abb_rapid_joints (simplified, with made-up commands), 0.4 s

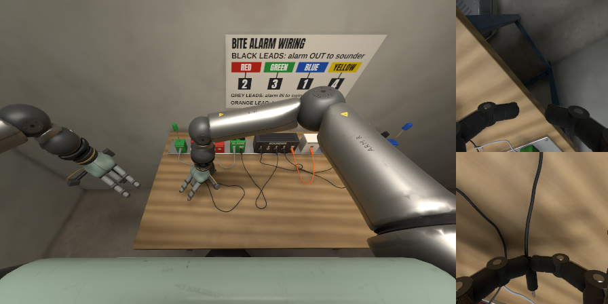R joints 90 1 -104 97 -69 -6 53, 433 108 75, 6 13 -99, -68 73 5, 0, tips 0 -11 129, 23 86 141, 0 6 131, -23 91 139. L joints 105 83 -111 114 -76 3 -8, 428 426 127, 8 -13 -99, 63 77 -5, 25, tips 0 22 129, 23 -103 129, 0 -20 131, -23 -102 129. Torso joints 795. Base. Head 0 52. Camera 130 3 665, 62 0 -79, 0 -100 0
T_ROB_R: MoveAbsJ [89.7,0.6,-103.6,96.8,-69.4,-6.4,52.8], v10, fine, tool0;
T_ROB_R: g_MoveTo 0.0;
T_ROB_R: Set_thumb [0.0,-11.4,129.0];
T_ROB_R: Set_index [23.0,85.8,141.1];
T_ROB_R: Set_middle [0.0,5.6,131.2];
T_ROB_R: Set_ring [-23.0,91.1,138.6];
T_ROB_L: MoveAbsJ [105.2,83.1,-111.1,114.5,-75.7,2.9,-8.0], v10, fine, tool0;
T_ROB_L: g_MoveTo 24.8;
T_ROB_L: Set_thumb [0.0,22.1,128.9];
T_ROB_L: Set_index [23.0,-102.5,129.1];
T_ROB_L: Set_middle [0.0,-20.4,130.8];
T_ROB_L: Set_ring [-23.0,-102.2,129.4];
Set_torso [794.9];
Set_base [0.0,0.0,0.0];
Set_head [-0.1,51.7];

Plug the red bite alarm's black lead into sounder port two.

T_ROB_R: MoveAbsJ [89.9,14.1,-104.0,100.8,-72.0,-5.1,57.1], v300, fine, tool0;
T_ROB_R: Set_thumb [0.0,-5.9,126.0];
T_ROB_R: Set_index [23.0,85.3,141.3];
T_ROB_R: Set_middle [0.0,-3.9,125.7];
T_ROB_R: Set_ring [-23.0,92.9,137.0];
T_ROB_L: MoveAbsJ [105.2,83.2,-111.1,114.5,-75.7,2.8,-8.2], v10, fine, tool0;
T_ROB_L: Set_thumb [0.0,22.4,129.3];
T_ROB_L: Set_index [23.0,-102.4,129.1];
T_ROB_L: Set_middle [0.0,-20.3,130.9];
T_ROB_L: Set_ring [-23.0,-102.4,129.2];
Set_head [-0.2,51.8];
